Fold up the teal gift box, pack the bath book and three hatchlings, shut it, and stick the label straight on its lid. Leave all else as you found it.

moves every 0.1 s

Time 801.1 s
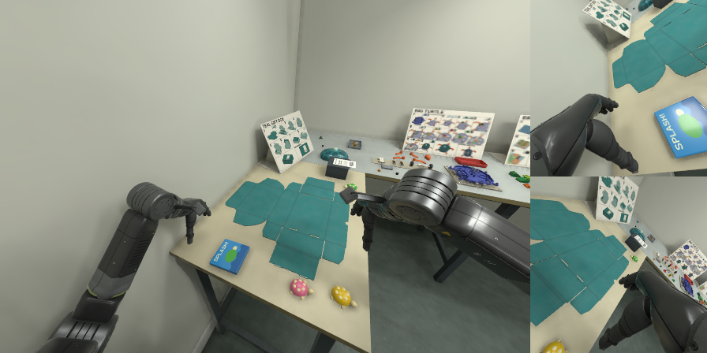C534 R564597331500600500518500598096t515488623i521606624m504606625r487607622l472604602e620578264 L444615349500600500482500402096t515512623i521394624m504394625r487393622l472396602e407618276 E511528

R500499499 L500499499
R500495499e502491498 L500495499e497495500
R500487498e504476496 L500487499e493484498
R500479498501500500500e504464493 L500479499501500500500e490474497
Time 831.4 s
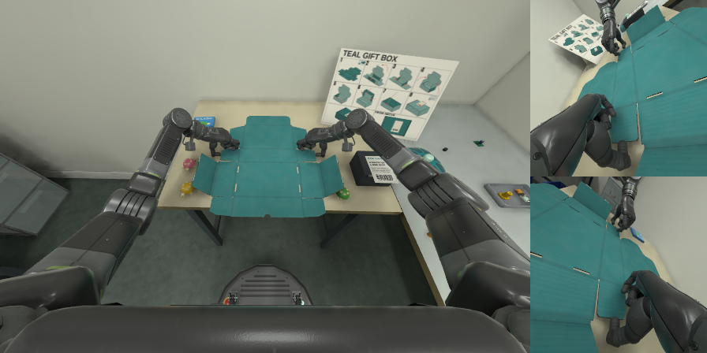C556 R547637372489599504407488534030t515515608i516577607m506543574r490540566l479539559e599587291 L462637372511599504406512467030t515485608i516423607m506456574r490460566l479461560e421601290 E500552

R492483499t502503498 L506482499
R491482499 L508482499
R488481499t502504498 L511481499t502497498
R485482499 L514482499
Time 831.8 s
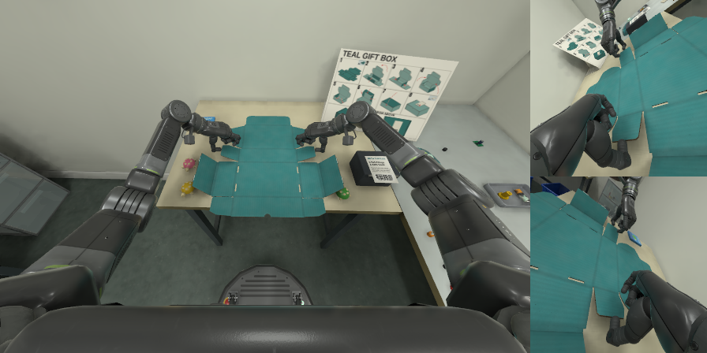C556 R545630373489599504407488534029t515516607i516577607m506543574r490540566l479539559e600585293 L464630373511599504406512467029t516483607i516423607m506456574r490460566l479461560e420599292 E500552

R482484499 L517484499
R479488499500501501500 L520488499500499500500
R476497499500503501500t502502499 L523497500500497500500
R473505500499505501500 L526505500499495500500
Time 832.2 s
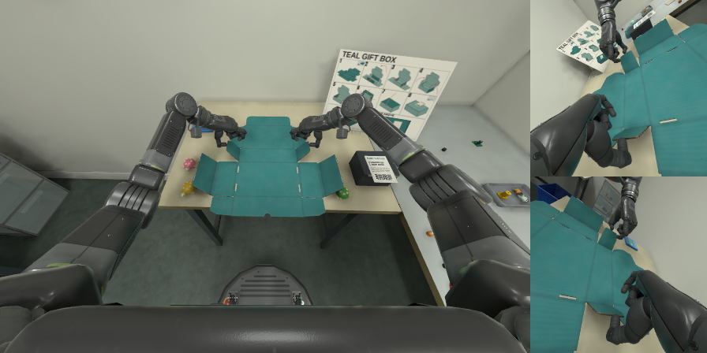C556 R538624374489599505408488537026t516519606i516577607m506543574r490540566l479539559e598583296 L471624374511599505407512465027t517481606i516423607m506456574r490460566l479461560e423598295 E500552

R470509501499507500500 L529508500499492499500
R469512502499509500500t502498500e493504503 L530511502499491499500t501501500
R472515503499510500500t502496502 L528515504499490499500t502504501
R474517503499511501500t501493502 L526517504499489500500t501506502
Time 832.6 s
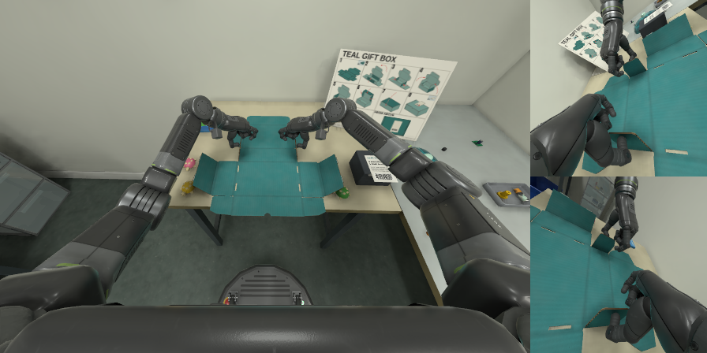C556 R526626374490599505413489548026t518519606i516577607m506543574r490540566l479539559e595583297 L482626374510599505412511453026t517481606i516423607m506456574r490460566l479461560e428600294 E500552

R473508503501511502500t500495501 L526510503500489499500t500504501
R477505500501510501500 L523504499501490499500t499503500
R485502498501506500500t499498500 L515503496t499502500
L505501498
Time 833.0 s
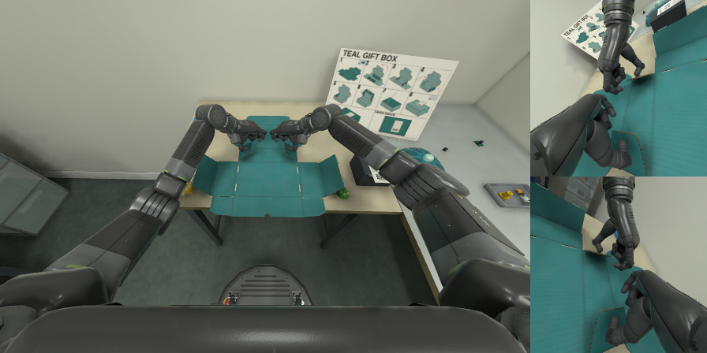C556 R519629374490599507419488557029t517516607i516577607m506543574r490540566l479539559e591585297 L490628374510599506418512444029t516484607i516423607m506456574r490460566l479461560e433604292 E500552

L500500500501499500500
hold
R499500499t499500500
Lt500500499
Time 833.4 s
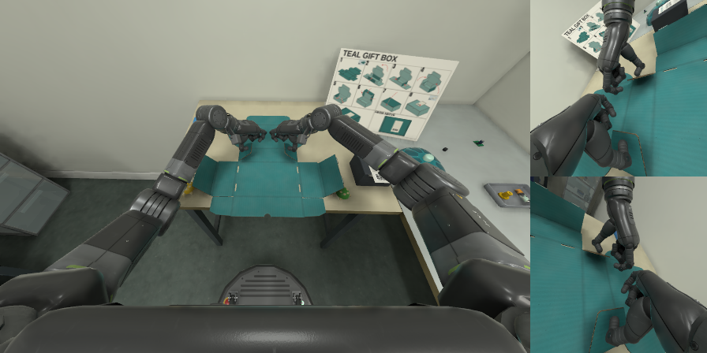C556 R519629374490599507419488557029t516516607i516577607m506543574r490540566l479539559e591585297 L490629374510599507418512444029t516484607i516423607m506456574r490460566l479461560e433604292 E500552

hold
hold
R500500499t500501499 Lt499500499
R500501499 Lt499500500
hold
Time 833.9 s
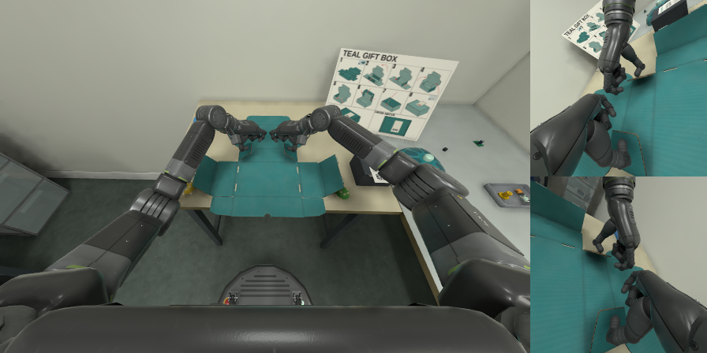C556 R519629374490599507419488557028t516517606i516577607m506543574r490540566l479539559e591585297 L490629374510599507418512444029t516483607i516423607m506456574r490460566l479461560e433604292 E500552

hold
L499500499
hold
Re501494502
Re504487504 Lt501499499
R500498500e506481506
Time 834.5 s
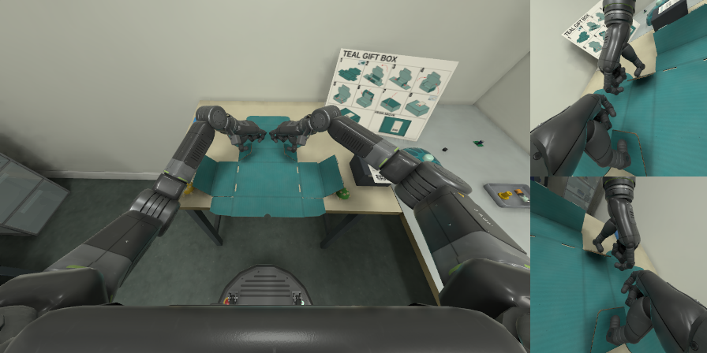C556 R518629374490599507419488557028t516517606i516577607m506543574r490540566l479539559e592583298 L490629374510599507418512444028t516483607i516423607m506456574r490460566l479461560e432604292 E500552

Re506480506 L500499499t501499500
Rt501499500e504479506
Re503479506 Lt500501500
Re502482505
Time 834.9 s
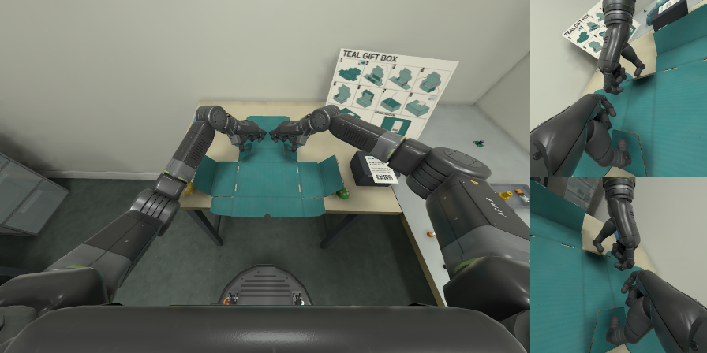C556 R518629374490599507419488557028t516517607i516577607m506543574r490540566l479539559e594574300 L490629374510599507418512444028t516482606i516423607m506456574r490460566l479461560e432604292 E500552

hold
hold
hold
R509493499500498500500 L494495499500502500500t499505503i499496503
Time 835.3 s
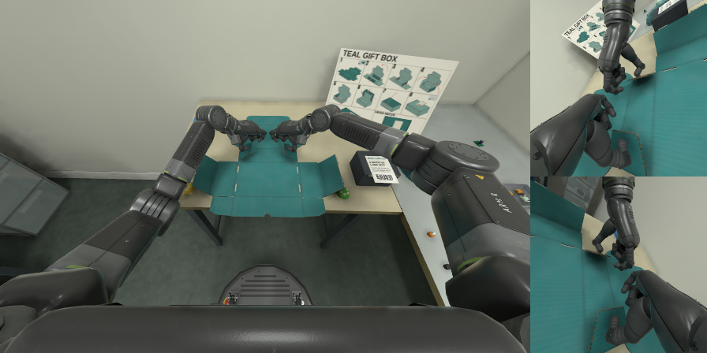C556 R519629374490599507419488557028t517517607i516577607m506543574r490540566l479539559e595572301 L490629374510599507418512444028t516483606i516423607m506456574r490460566l479461560e432604291 E500552

R519486498500496500500 L488491500500503500500t499512512i499491512
R525478497500495500500t499500500 L484488500500504500500t498516516i499487517
R525475494 L483487499500504500500t498516513i500489513
R522476482500501500500 L483484498500503500500t499509506
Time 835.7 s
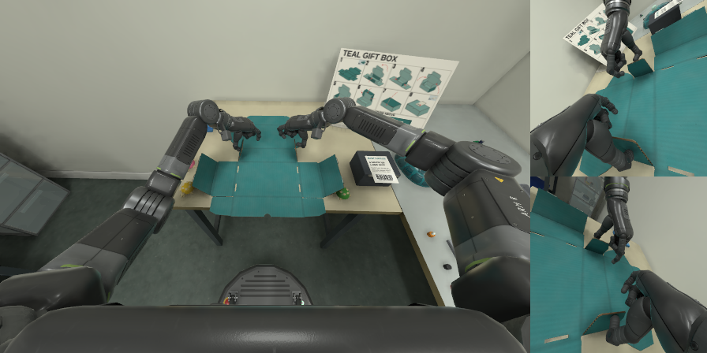C556 R527622373490599506416488553028t516517607i516577607m506543574r490540566l479539559e601569298 L484625374510599507416512448053t514501623i515408625m506456574r490460566l479461560e429602292 E500552

R516480469500506500500e533483480 L483482496500503500500t502501502i501496501
R508487456500512500500 L485481492500503500500t501499500i500497500
R500493449500516500500 L491481487499503501500
R496497446499517500500 L502486482498503503500
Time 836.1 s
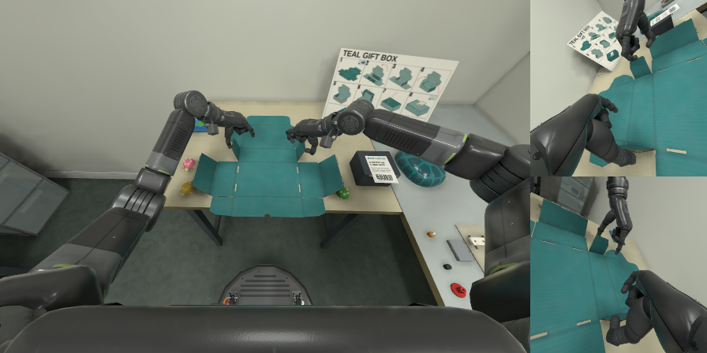C556 R532616357491599509425488565028t516517607i516577607m506543574r490540566l479539559e614563288 L479618371510599506413511451057t515502625i515404626m506456574r490460566l479461560e424600293 E500552

R495497446499517500500 L514491478498503503500
R495497446499517500500 L520495476498503503500
R494497446500517500500 L522495476498503503500
R492500447502516501500 L522496475498503504500
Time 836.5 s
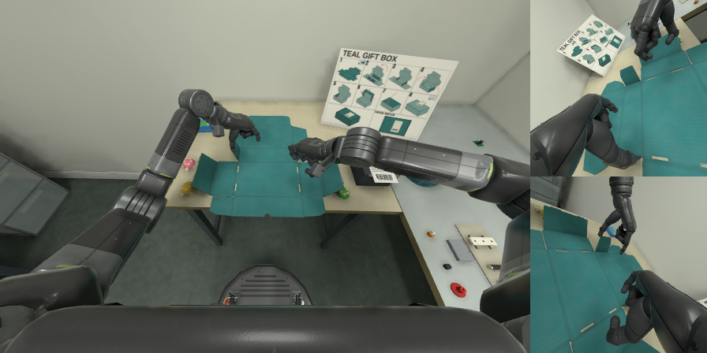C556 R530616336493599510442488581028t516517607i516577607m506543574r490540566l479539559e621566281 L485615362505600503411506455058t515503624i515404626m506456574r490460566l479461560e425601292 E500552

R489504450503515502500 L521498476498503504500
R484510454506512504500 L520503478498503503500
R479515460509508505500e487534500 L519509481498502502500
R475520466512505506500e483540498 L516517487499501502500
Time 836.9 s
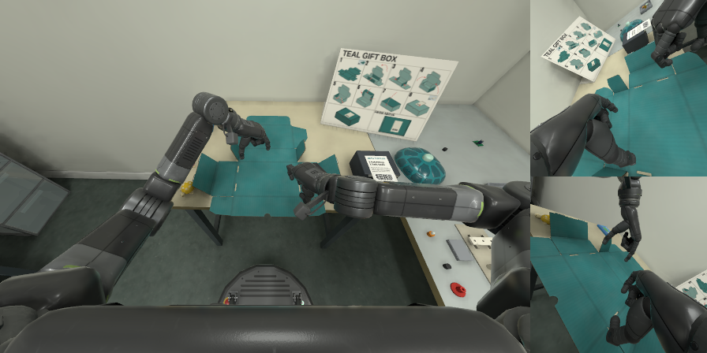C556 R524619317490598520458478588028t516517607i516577607m506543574r490540566l479539559e619577279 L494616354501600500409501458058t515503624i515404626m506456574r490460566l479461560e429603292 E500552

R473523472514502506500e480546494 L511522494500501501500
R471525474516501507500e478548489 L507526498
R472525477515500507500e479545486 L505525499
R482514485510500504500 L503515499
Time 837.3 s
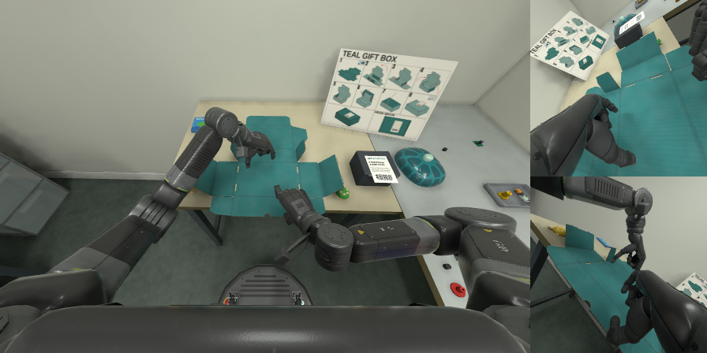C556 R513629307482590539463457582028t516517607i516577607m506543574r490540566l479539559e610595275 L498627352500600500409500459058t515503624i515404626m506456574r490460566l479461560e431607289 E500552

R493505494 L501505500
L500500500
hold
hold
hold
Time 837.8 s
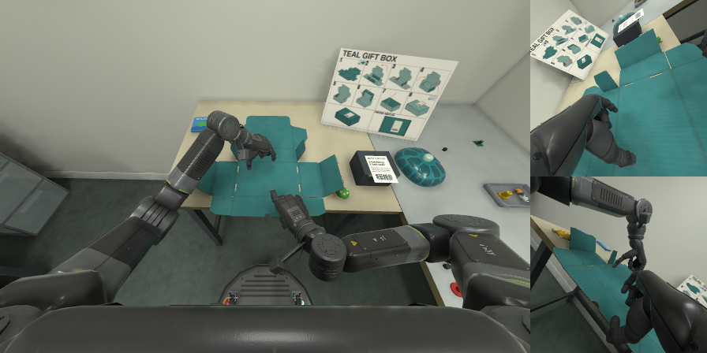C556 R511630306481589542464454581028t516517607i516577607m506543574r490540566l479539559e609598274 L498628352500600500409500459058t515503624i515404626m506456574r490460566l479461560e431608288 E500552

hold
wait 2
R500509500 L500508499
R500519501 L500516499
R500524502 L500518499
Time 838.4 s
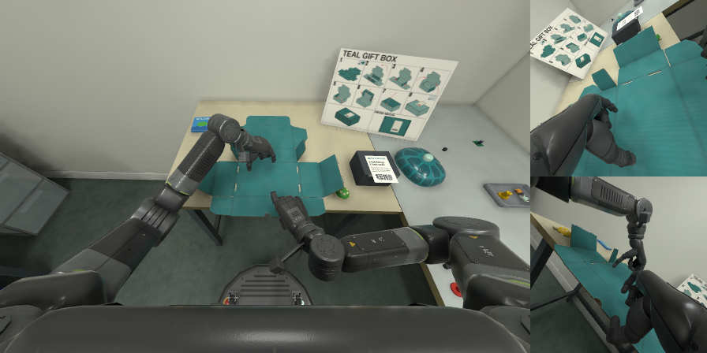C556 R511634307481589542464454581028t516517607i516577607m506543574r490540566l479539559e609599273 L498632352500600500409500459058t515503624i515404626m506456574r490460566l479461560e431609287 E500552

R500522504 L500513499
R500515507 L500511499
R500507511e500496504 L500511499
R500499514e500494508 L499509499t500499500
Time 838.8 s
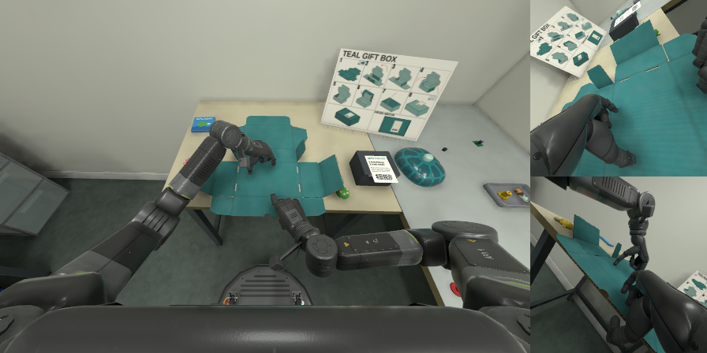C556 R512641310481589543464453581028t516517607i516577607m506543574r490540566l479539559e609600273 L499636353500600501409501459058t514504624i515404626m506456574r490460566l479461560e431610286 E500552

R499495514500501500500e499495508 Lt500493501i500504501m500500499r500500499l500500499
R500490511497504499500e495498509 Lt501488501i501508501m500500497r500500497l501500497
R501484509495508498500e491498511 Li501509501
R502480509492511498500t500501500e487499515 Lt501488501i501510501m500500497r500500497l501499497
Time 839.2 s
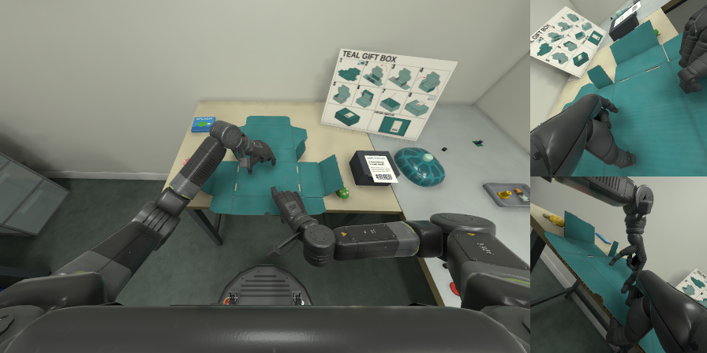C556 R512638314484590540468457584029t516516607i516577607m506543574r490540566l479539559e607599276 L499636353500600501409501459058t514503624i515405626m506456571r490460564l479461557e431610286 E500552

R502477513490514498500e483498519 Li501509501m500500497r500500497
R502478517487514499500t500502499e483496521 Lt501491502i501506501m500500497r500500497l500500498
R502479521487512501500e486491520 Lt501494501i501504500m500500497r500500497l500500498
R502481524490508504500t500503498 Lt501495501i501502500r499499498l500499498
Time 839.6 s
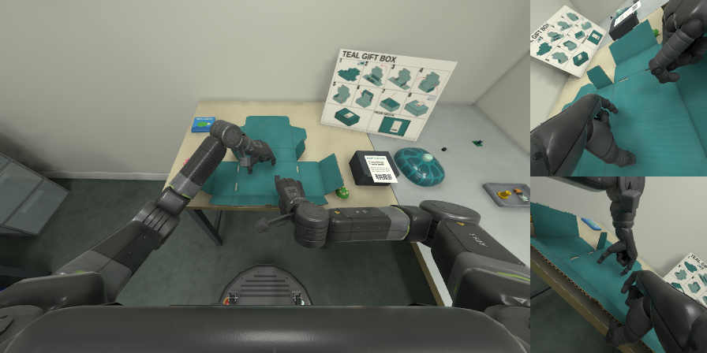C556 R514630319491596527484472595030t516515608i516577607m506543574r490540566l479539559e601597284 L499635353500600501409500459056t514502625i514406626m506456568r491460560l479460555e431610287 E500552

R501482528495506506500 Lt501496500l500499500
R502487531498504508500t500503498 Lt501497500i501501500m500500501r500499501l500500501
R501492532499503508500 Li501500500m500500503r500500502l500501502
R502499533499503507500 Lt501498501m500500503r500500502l500501502
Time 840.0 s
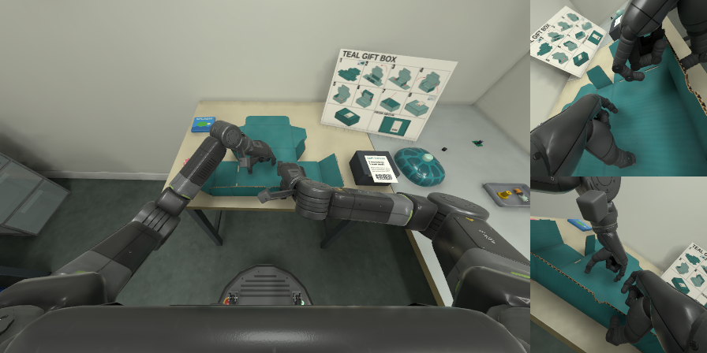C556 R514626330483596523492476597028t516517607i516577607m506543574r490540566l479539559e602594285 L499636353500600501409501459056t514503624i514406625m506456568r490459561l478460555e431610287 E500552

R501504532500503506500 Lm500500503r500500502l501500502
R501510528e501498501 Li501500501m500500502r500500502
R501513524500501502500 Lt501499500m500500502r500500502l500500502
R501515520500500501500t499501499 Li501499500
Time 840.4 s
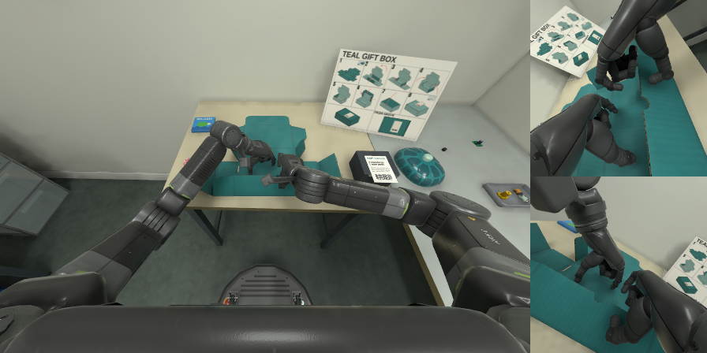C556 R514629341478595522496476597027t517518606i516577607m506543574r490540566l479539559e602593286 L499636353500600501409501459056t514502625i514406626m506456571r490459563l479460557e431610287 E500552

R501516517 Lt501498500i501501500
R501515512 Lt502496501i501504501m500500499r500500499l501500499
Rt499499500 Lt504497501i501503501
Lt504498501
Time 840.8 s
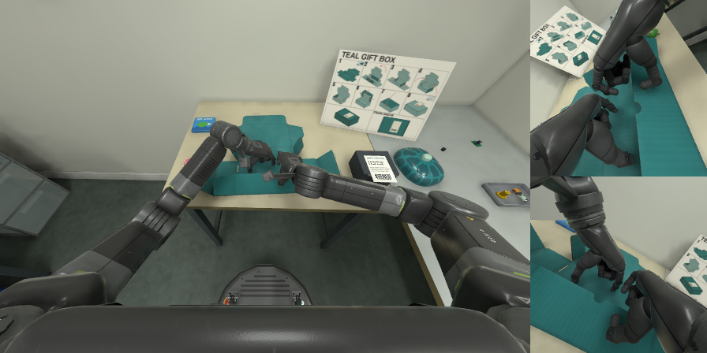C556 R514631344477595522495476597026t517519606i516577607m506543574r490540566l479539559e602594287 L499636354500600501409500459057t511502624i514404625m506456571r490459563l479460557e431610288 E500552

Rt498498500
Lt504496501i501505501m500500499r500500499l500500499
Rt498498500 Lt504494501i501506501m500500498r500500498l500500498
Lt504493501i501507501m500500497r500500497
Rt498497500 Lm500500497l500499498
Lm500500497r500499498l500499498
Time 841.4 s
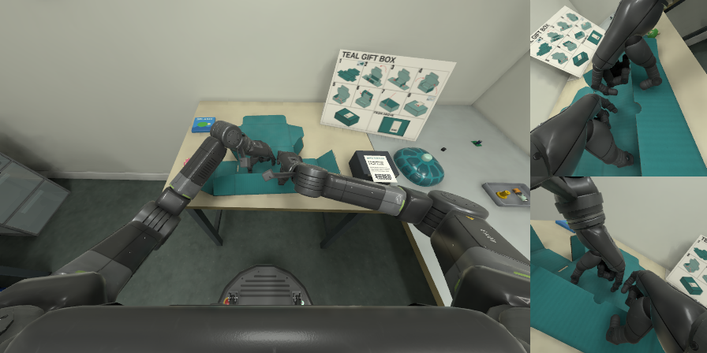C556 R514630345477595522495476597027t516518606i516577607m506543574r490540566l479539559e602594287 L499636354500600501409500459057t511502624i514404625m506456568r490459560l479460555e432610288 E500552

Rt498497501 Lm500499498
Lt504494501i501506501
Lt504495501i501505501
Lt504496501m500500501l500500501
Li501504501m500501502r500500501
hold
Rt498499500
Lt504494501i501505501
Li501506501
Lt504493501m500499499r499500499l501500499
Lm500499498
Ll500500499
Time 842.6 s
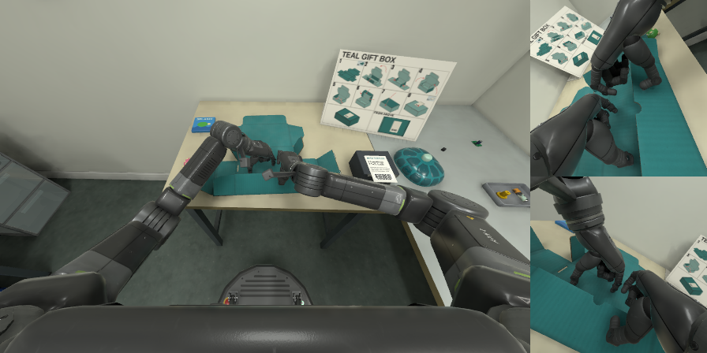C556 R514630345477595522495476597029t516517607i516577607m506543574r490540566l479539559e602593287 L499636354500600501409500459057t511502624i514404626m506455566r490459559l479459554e432610287 E500552

Lt504494501
Rt499499500
Lt504495501i501505501m500500501
Ll501500501
hold
Lm500501501r500500501
hold
hold
Rt499500501
hold
hold
hold
Rt498499501
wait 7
Rt498498501
hold
Rt497498501
hold
hold
hold
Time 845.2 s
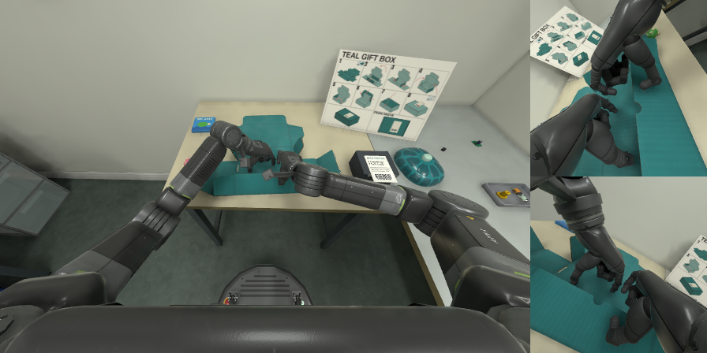C556 R514630345477595522495476597029t516517607i516577607m506543574r490540566l479539559e602593287 L499636354500600501409500459057t511502624i514404626m506456567r490459560l479459554e432610287 E500552

Rt498499500
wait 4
R501504494501500498500t497493506i499506506
R501495484501500497500t496485513i499511515
R500487476502498495500t495482517i499515516
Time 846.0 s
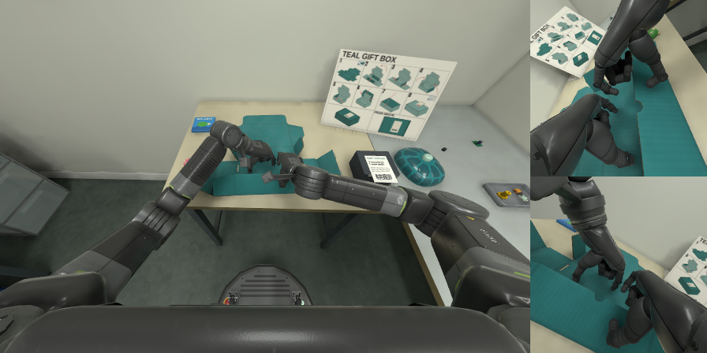C556 R514629341479595522495477597039t514509613i515584616m506543574r490540566l479539559e602594286 L499636353500600501409501459057t512502624i514405626m506456567r490459560l479459554e432610287 E500552

R501482472502495494500t495483510i500515509e506493501
R503481468503491492500t500487503i501511503e510488501 Li501505500
R506482467504487491500t504492499i501509499
R510482473505484493500t505495499i501506498
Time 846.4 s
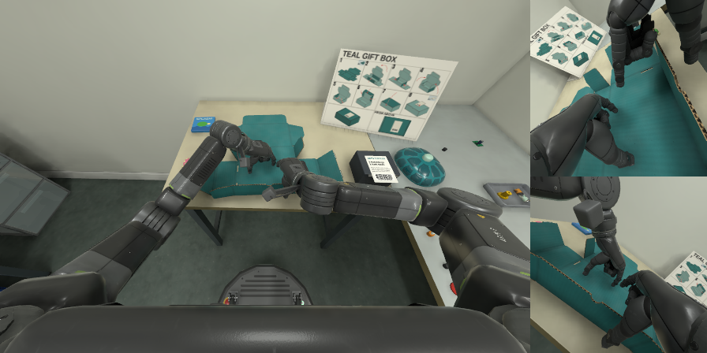C556 R516621328487596525481473594068t512490623i515603625m506543574r490540566l479539559e606590285 L499636353500600501409501459057t512503624i515405625m506456567r490459560l479459554e431610286 E500552

R514483480505483495500i500503499 Lt503496501i500503501
R517484487505481497500t501499500 Lm500500501r500500501l500501501
R519485491504481499500 Lt503497501i500502501m500500502
R521487495503480500500 Lm500500502r500500502l500501502
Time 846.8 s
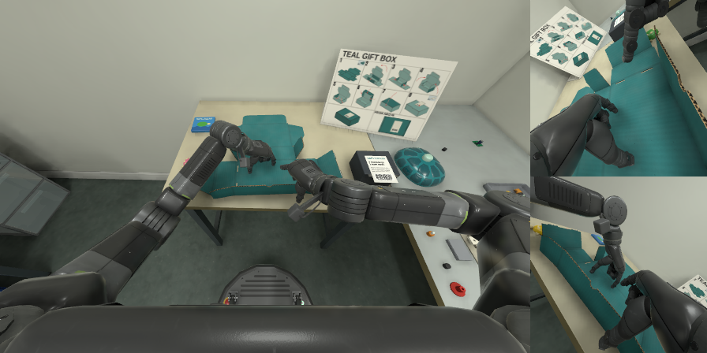C556 R522615322485595528456468584072t515488623i515605624m506543574r490540566l479539559e619580277 L499636353500600501409501459057t512503624i514405626m506456568r490459561l478460555e431610286 E500552

R522487498503480502500 Lt503496501i501503500m500500502
R522489500502480502500 Lt503492501i501506501m500499500r501500500l501500500
R523490500502480502500 Lt503490501i501508501m500500497r500499497l501499498
R522496500502480503500 Lt503492501i501507501
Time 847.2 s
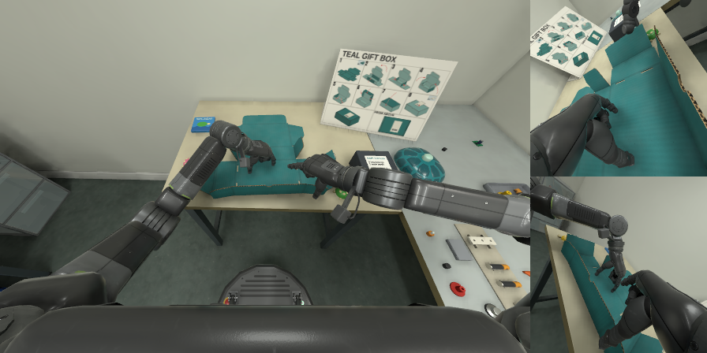C556 R531610321476593526435464567072t515488623i515605624m506543574r490540566l479539559e631566263 L499636353500600501409501459057t512503624i514405626m506456569r490459561l479460555e431610286 E500552

R520504501502482503500e512471481 Lt503493501i501505501m500500497l500499498
R513518503501488502500 Lt503494501i501504501
R506528504501495501500 Lt503496501i501503501m500500501
R500524501 Lr500501501l500501501
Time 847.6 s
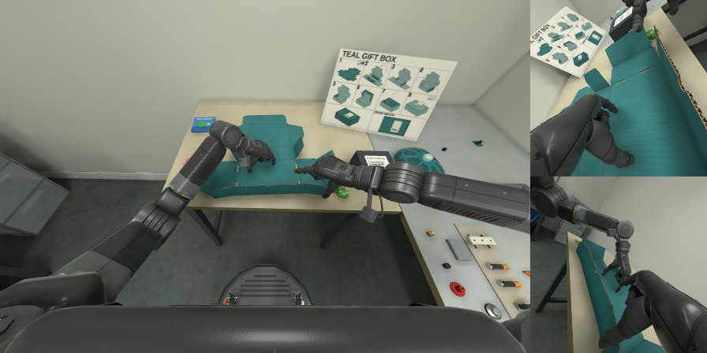C556 R537616322468592523425461554072t515488623i515605624m506543574r490540566l479539559e634560259 L499636353500600501409501459057t512503624i514405626m506456566r490458559l478459554e431610286 E500552

Lm500500502r500501502
R499501501 Lt503493501i501506500r500500501
Lt503490501i501508500m500500499r500499499l501499499
Li501508501m500500497r500499497l501499498
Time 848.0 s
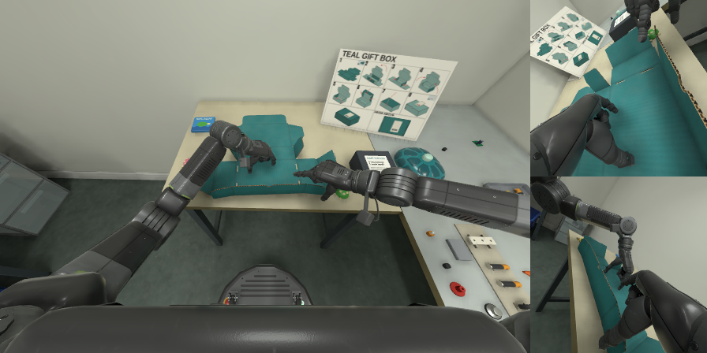C556 R537619322468592523425461554072t515488623i515605624m506543574r490540566l479539559e634562259 L499636353500600501409501459057t512503624i515405625m506456568r490458560l478460554e431610286 E500552

Lt503492501i500506501
Lt503494501i500504501r500500499
R498500501 Lt503496501i501503501m500500501r500500501l500500501
Lt503497501i501502501m500500503r500501502l500501502
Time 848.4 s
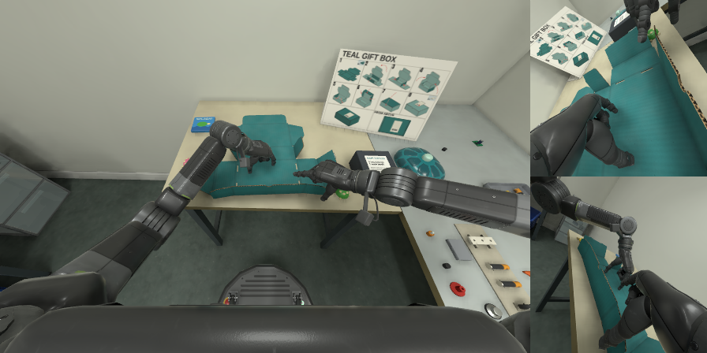C556 R537619322468592523425461554072t515488623i515605624m506543574r490540566l479539559e634562259 L499636353500600501409501459057t512503624i514405626m506456566r490458559l479459553e431610286 E500552

Li501501500m500500503r500501503l500501503
Lt503498501m500500503r500501503
Lt503495501i501503501
Lt503496501i501503501
R499501505500499500500 Lt503497500i501501500
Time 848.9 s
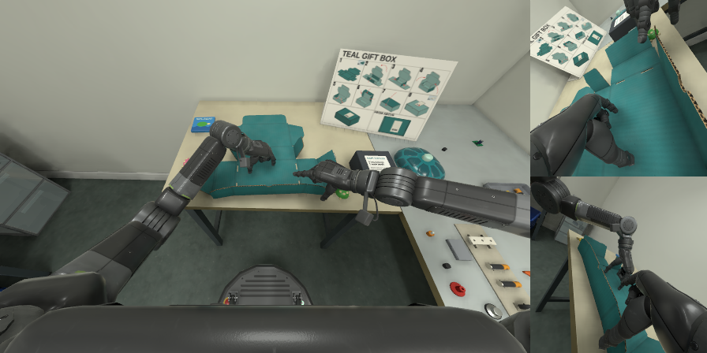C556 R537619322468592523425461554072t515488623i515605624m506543574r490540566l479539559e634562259 L499636353500600501409501459057t512502624i514405626m506456569r490459562l478460556e431610286 E500552

R499503512500497500500 Lt503494501i501505501
R500504518500496500500 Lt503491501i501507501m500500498r500499498l500499498
R500505521500497500500 Lt503494501i501505501m500500497
R501504522 Lt503495501i501504500m500500498r500499498
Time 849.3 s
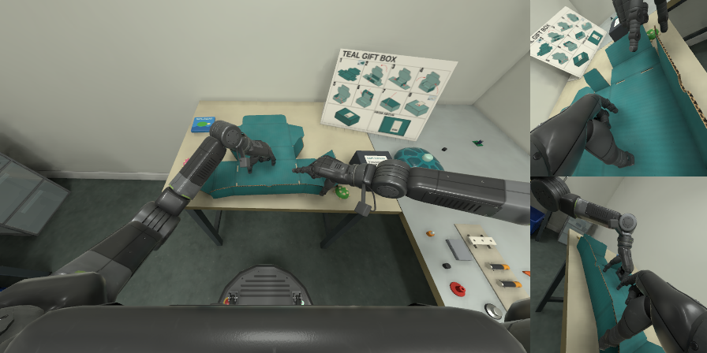C556 R537621328467592522423461551072t515488623i515605624m506543574r490540566l479539559e632558266 L499636353500600501409501459057t512502624i515405626m506456568r490459561l478459554e431610286 E500552

R501503522500503500500 Lt503496501i501503500l501500500
R500501523500507499500 Lt503497501i500502501m500500501r500500501l501501501
R498501522499510499500 Li500501501m500500502r500501502l501501502
R496499525500512500500 Lt503498500m500500503r500501502
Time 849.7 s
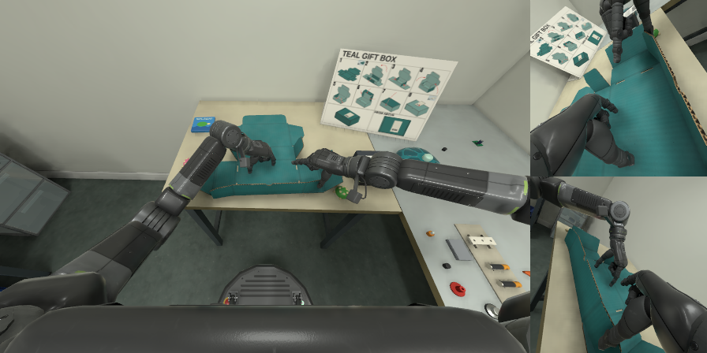C556 R537622337469592523427461557072t516487623i515605624m506543574r490540566l479539559e629562269 L499636353500600501409501459057t512502624i514405626m506456568r490459561l479460555e431610286 E500552

R493499526501514500500 Lt503496501i501502500r500501502l500500502
R489500525501516500500 Lt503491501i501507500r499500500l500499500
R484499522500517500500t498502501 Lm500500497r500500497l500499498
R479499518500517500500 Lt503493501i501505501
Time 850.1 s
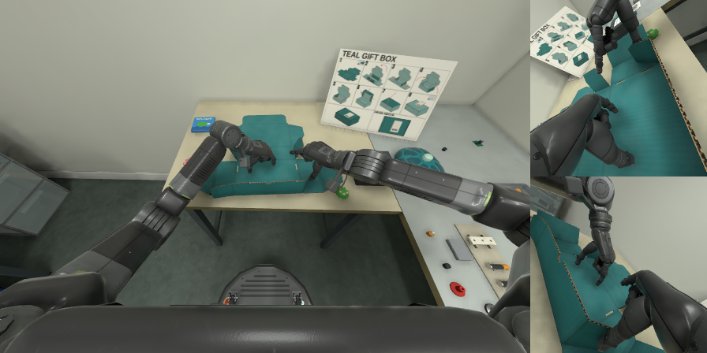C556 R533622347475592529441461571074t516485622i515605624m506543574r490540566l479539559e624575272 L499636353500600501409501459057t512503624i514405625m506456569r490459561l479460556e431610286 E500552

R475499513501518499500t499504501 Lt503495501i501504501r500499498l500500498
R474500505501519499500 Lt503496501i501503501
R474499497501519500500t501504501 Lt503497501i501502501m500500501r500500501l500500501
R479499494501515500500 Li501501500m500500502r500500502l500501502
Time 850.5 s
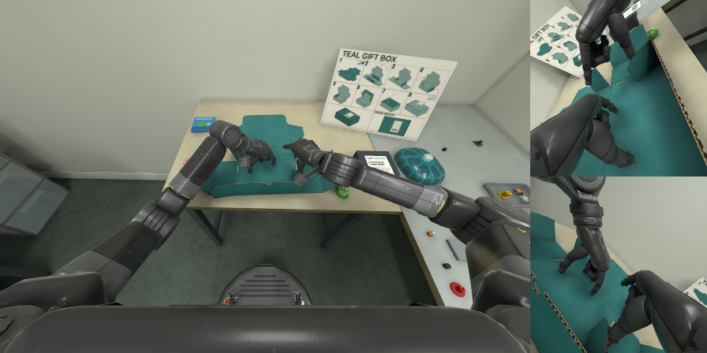C556 R524622350483592535461461584071t514489623i515605624m506543574r490540566l479539559e613589278 L499636353500600501409501459057t512503624i515405626m506456567r490459560l478459554e431610286 E500552

R488499495500508500500 Lt503498500m500500503r500501503l501501502
Lt503496501i501503501
Rt502500501 Li500503501
Rt502499500 Lt502497501i500502501
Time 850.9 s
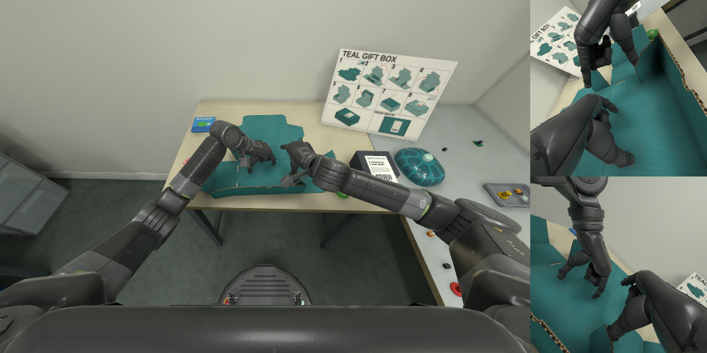C556 R522622349486592536468461586069t514490623i515605624m506543574r490540566l479539559e610592279 L499636353500600501409501459057t512502624i515405626m506456570r490460562l479461556e431610286 E500552

Li500502500
Rt501498499 Lt503493501i501506501m500500499r500499499
Rt501498499 Lt503490501i501508501m500500497r500499497l500499498
R499501500 Lt503491501
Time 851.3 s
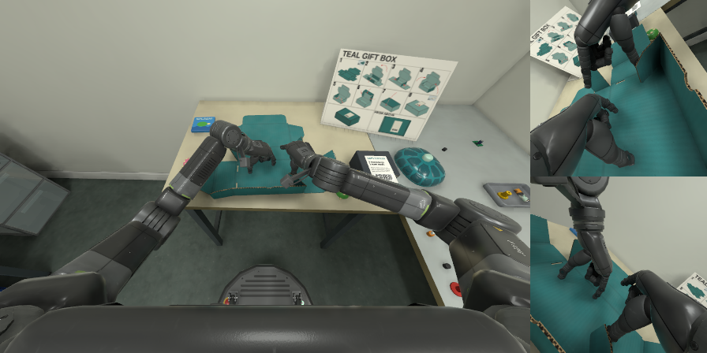C556 R522622349486592536467461586071t515489623i515605624m506543574r490540566l479539559e610592279 L499636353500600501409501459057t512502624i515405626m506456569r490459561l479460555e431610286 E500552

Lt503492501i501507501m500500497r500500497l500500498
Rt501497499 Lt503493501i501506501m500500497r499499498l500499498
Rt501496498 Lt503494501i501505501
Lm500499500
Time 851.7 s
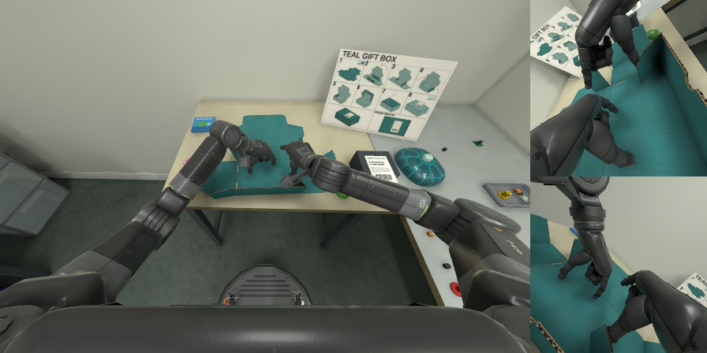C556 R522622349486592536467461586073t515487622i515605624m506543574r490540566l479539559e610592279 L499636353500600501409501459057t512502624i515405626m506456565r490458558l478459553e431610286 E500552

Lt503495501i501504501m500500502r500500501l500501501
Rt500498499
R500499500 Li500504500
R506499502500496500500 L495498498499499500500t502493501i500506500
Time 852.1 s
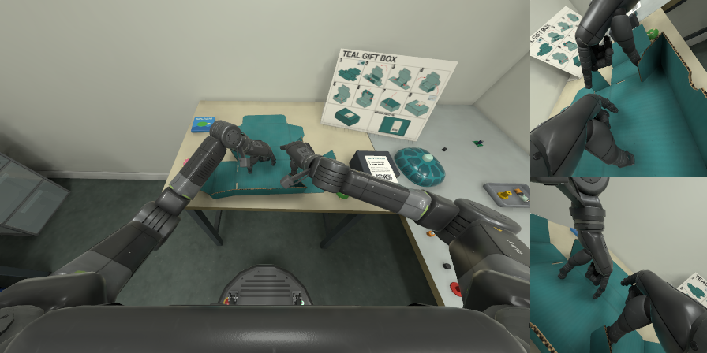C556 R522622348486592536467461586075t515485621i515605624m506543574r490540566l479539559e610592279 L499635353500600501409501459056t512502624i515405626m506456567r490458559l478460554e431610286 E500552

R515497505500488499500 L489481498500497499500t503492501m500500499r500500499
R521490504500483500500e529466491 L485465499501495497500t502496501i500504501
R523478499500482500500t500501501e531458489 L485455498502495496500t501506499i500494499m500501507r501503504l501502504
R520471493499483499500t500503502e527455491 L485455497502496496500i500493499
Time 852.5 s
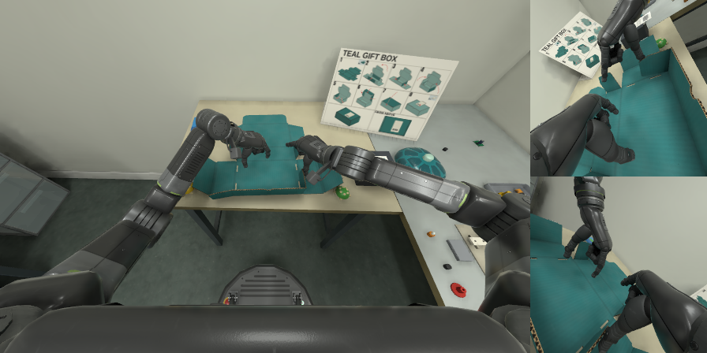C556 R530617349479592532448462576075t515485621i515605624m506543574r490540566l479539559e620580275 L493622352504600503412505453052t515499625i515407626m506457570r490460561l479461556e427608286 E500552

R515468489497485497500t500503502 L484456497502496496500m500500506
R509475489493486494500 L480461492502495495500r500500502l500500502
R504484489490487491500t500501501 L476467484504494493500
R498493490489487490500 L472477474506494491500r499500502
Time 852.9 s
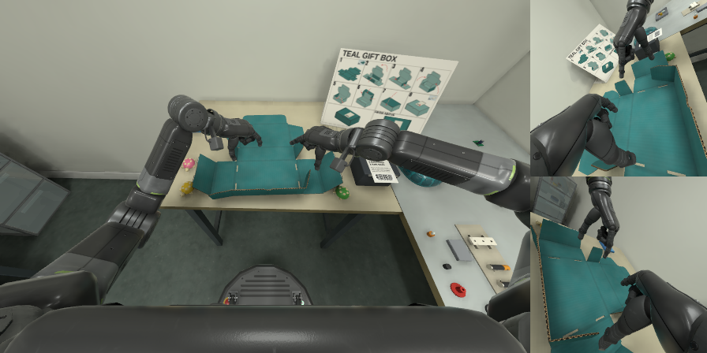C556 R534608344483597519431475568072t515488623i515606624m506543574r490540566l479539559e625565276 L485607348512599508416515447057t515502624i515404625m506457574r491461564l479462559e420607285 E500552

R493498490489488489500 L471484467507494490500r499499501l500499501
R484500492491487490500 L472490464507494489500r500499501
R472502495492485491500 L473494462506495489500r500499501
R461505498494484492500 L478500461505496491500
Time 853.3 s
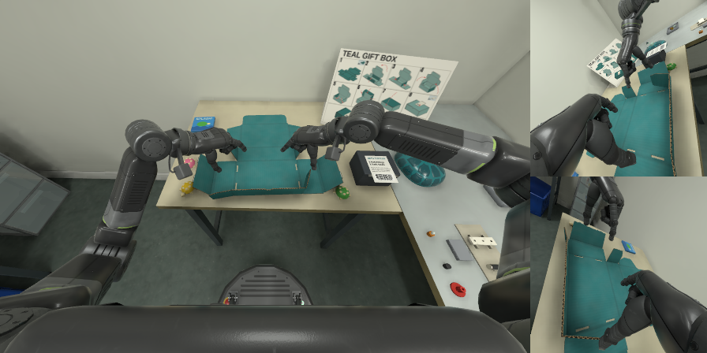C556 R526609342494600504416493554072t515488623i515606624m506543574r490540566l479539559e618561285 L475603334526595520424532443057t515502624i515404625m506457574r490460566l478461559e408614268 E500552

R454507501496485494500e461499537 L485507462504498494500
R456514502498487496500 L491516468503499496500
R465525502499490497500 L496524477502500497500
R479536500499494498500 L499530487
